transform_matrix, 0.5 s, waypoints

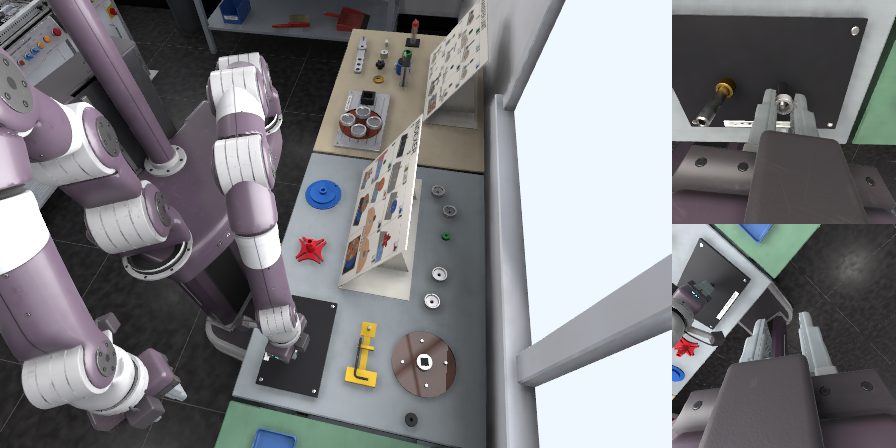R 229 -405 1125, 1 0 -100, -45 -89 0, 33. L 316 -213 866, 0 0 -100, 1 -100 0, 19. Base. Camera 520 -375 1737, -23 50 -84, 93 38 -3
right matrix: 0.894 -0.449 0.008 0.229 -0.449 -0.894 -0.002 -0.405 0.008 -0.002 -1.000 1.125; gripper: 0.033
left matrix: 1.000 0.011 0.002 0.316 0.011 -1.000 0.000 -0.213 0.002 0.000 -1.000 0.866; gripper: 0.019
base: 0.000 0.000 0.000

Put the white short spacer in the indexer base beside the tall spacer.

right matrix: 0.894 -0.449 0.008 0.229 -0.449 -0.894 -0.003 -0.404 0.009 -0.001 -1.000 1.125
left matrix: 1.000 0.011 0.003 0.315 0.011 -1.000 0.000 -0.212 0.003 0.000 -1.000 0.833; gripper: 0.000
